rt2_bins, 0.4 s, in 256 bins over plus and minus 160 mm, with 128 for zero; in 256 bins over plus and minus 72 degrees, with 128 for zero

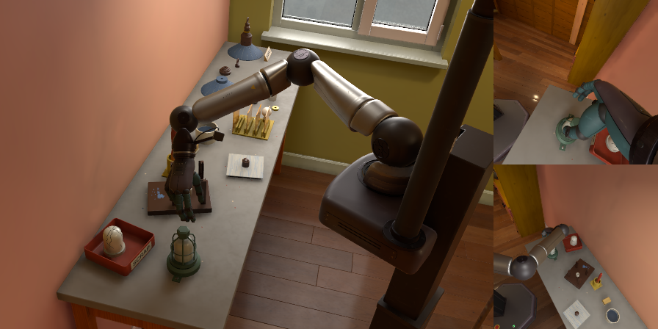R 448 263 231, -29 -12 -95, -39 92 0, 64, tips 15 7 124, 24 87 125, 6 86 125, -10 41 65, -21 39 59. Base. Camera -237 965 1134, 48 -64 -61, -76 -64 7

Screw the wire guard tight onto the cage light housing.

0 122 124 139 125 134 128 84 128 128 128 128 128 128 128 128 128 128 127 128 128 128 128 128 128 128
